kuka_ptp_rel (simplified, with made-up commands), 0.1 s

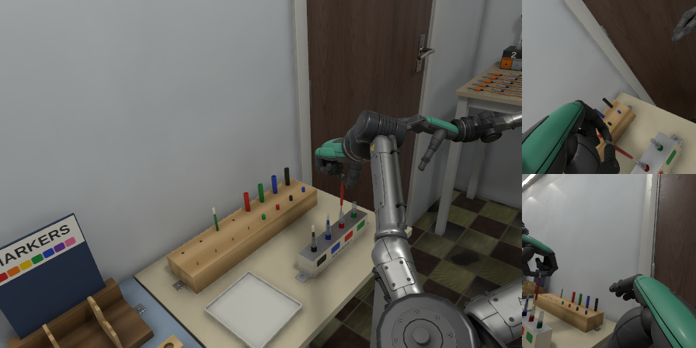R joints 29 69 -51 112 -151 -18 -119, 489 -127 141, 31 79 -53, 69 19 70, 96, tips 15 -12 123, 21 106 124, 4 106 125, -13 107 122, -28 104 102. L joints 47 52 -40 123 46 -71 32, 507 136 171, 15 -7 -99, -91 38 -17, 0, tips 17 -35 106, 19 -53 108, 6 -44 71, -10 -40 64, -21 -40 58. Torso joints 271. Base. Camera 114 709 610, 64 -57 -51, -70 -70 -10

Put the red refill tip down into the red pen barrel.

L: PTP_REL {A1 -0.56, A2 -0.10, A3 -0.18, A4 -0.56, A5 0.11, A6 0.53, A7 -0.17}
